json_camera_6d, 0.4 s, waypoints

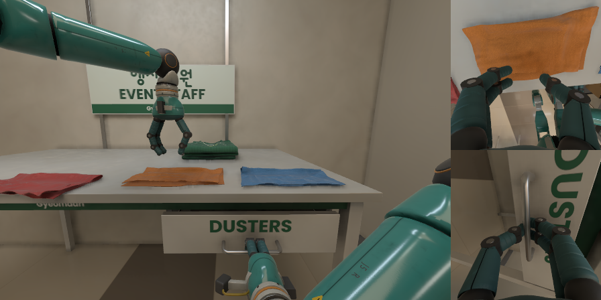R 68 250 369, 1 16 99, 0 -99 16, 0, tips 0 -4 144, 12 4 145, -12 4 145. L -161 -1 444, 1 99 16, 99 2 -17, 45, tips 0 32 145, 12 -30 146, -12 -30 147. Base. Head 0 9. Camera 958, 0 -99 -15
{"right": {"position": [0.068, 0.250, 0.369], "rotation": [-1.000, 0.001, 0.007, 0.000, -0.987, 0.159], "gripper": 0.000, "thumb": [0.000, -0.004, 0.144], "index": [0.012, 0.004, 0.145], "middle": [-0.012, 0.004, 0.145]}, "left": {"position": [-0.161, -0.001, 0.444], "rotation": [0.167, -0.158, 0.973, 0.986, 0.021, -0.166], "gripper": 0.045, "thumb": [0.000, 0.032, 0.145], "index": [0.012, -0.030, 0.146], "middle": [-0.012, -0.030, 0.147]}, "base": [0.000, 0.000, 0.000], "head": [-0.001, 0.150]}

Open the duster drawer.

{"right": {"position": [0.066, 0.251, 0.353], "rotation": [-1.000, 0.000, 0.005, 0.001, -0.987, 0.160], "gripper": 0.000, "thumb": [0.000, 0.018, 0.130], "index": [0.012, -0.011, 0.137], "middle": [-0.012, -0.013, 0.137]}, "left": {"position": [-0.161, -0.001, 0.443], "rotation": [0.167, -0.158, 0.973, 0.986, 0.021, -0.166], "gripper": 0.045, "thumb": [0.000, 0.032, 0.145], "index": [0.012, -0.030, 0.146], "middle": [-0.012, -0.030, 0.147]}, "base": [0.000, 0.000, 0.000], "head": [-0.003, 0.150]}
